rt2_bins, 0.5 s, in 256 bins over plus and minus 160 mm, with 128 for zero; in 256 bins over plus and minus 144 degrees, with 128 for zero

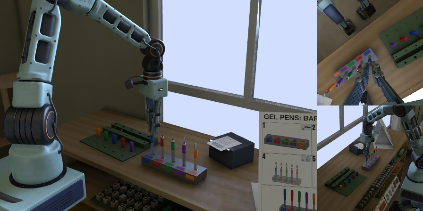R 445 -95 138, 0 0 -100, 42 91 0, 10. Camera -509 -759 644, 78 52 -34, 56 -83 -1

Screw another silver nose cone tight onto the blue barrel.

0 128 129 128 128 128 131 208
